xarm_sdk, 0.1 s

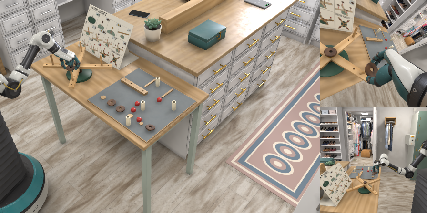R 485 -365 974, 0 0 -100, 51 -86 0, 45, tips 16 16 124, 24 76 126, 6 76 125, -10 43 56, -22 42 51. Base. Camera -625 -1480 2088, 65 32 -69, 46 -89 2
arm.set_servo_cartesian([485.3, -365.2, 974.3, -180.0, 0.2, 31.0])
arm.set_gripper_position(399)
arm.move_thumb(15.5, 16.0, 124.3)
arm.move_index(23.8, 76.3, 125.7)
arm.move_middle(6.4, 75.8, 125.1)
arm.move_ring(-9.8, 43.4, 55.6)
arm.move_little(-22.0, 42.1, 50.9)
base.move(0.0, 0.0, 0.0)

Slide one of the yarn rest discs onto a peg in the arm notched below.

arm.set_servo_cartesian([487.0, -361.3, 957.8, -180.4, -0.2, 31.0])
arm.set_gripper_position(269)
arm.move_thumb(16.1, 33.2, 121.4)
arm.move_index(22.7, 66.8, 124.4)
arm.move_middle(6.3, 67.4, 123.0)
arm.move_ring(-9.9, 43.6, 55.5)
arm.move_little(-21.6, 41.7, 51.4)
base.move(0.0, 0.1, 0.0)
